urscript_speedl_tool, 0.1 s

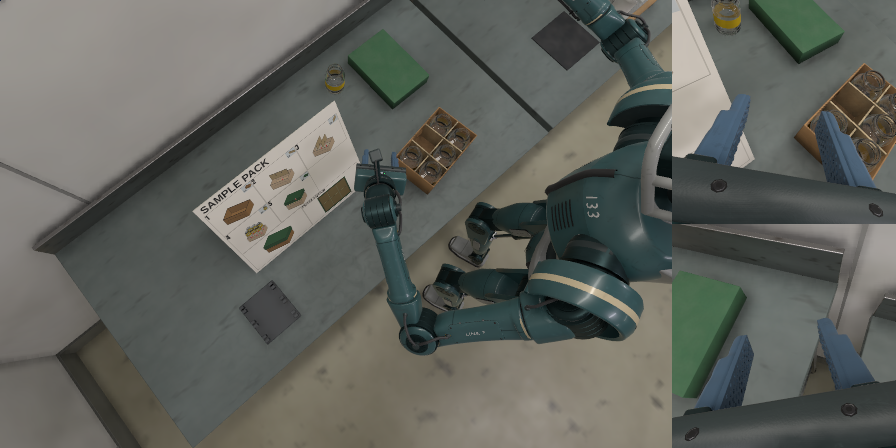R 352 926 887, -71 65 27, 33 -2 94, 55. L 108 891 363, 8 59 81, 100 -1 -10, 55. Base. Camera 1121, 0 98 21, 100 0 0

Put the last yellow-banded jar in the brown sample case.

speedl(in_tool([0.000, 0.000, 0.000, 0.00, 0.00, 0.00]), a=5) # right
rq_move(129) # right
speedl(in_tool([0.000, 0.000, 0.000, 0.00, 0.00, 0.00]), a=5) # left
rq_move(127) # left
set_base([0.004, -0.019, 0.03])
